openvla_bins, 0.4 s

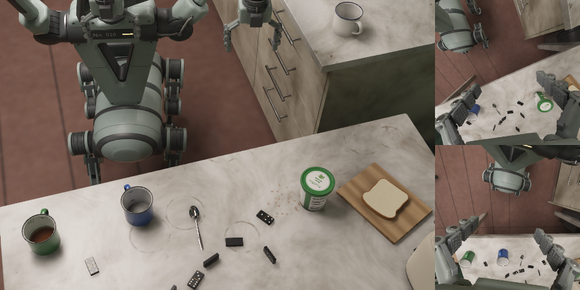R -293 -293 1588, -1 61 79, 100 -4 5, 116. L 95 -268 1570, -2 61 79, 100 -4 5, 116. Camera 2140, 2 -61 -79

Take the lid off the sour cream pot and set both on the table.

128 128 128 128 128 128 255 132 133 130 122 129 127 255
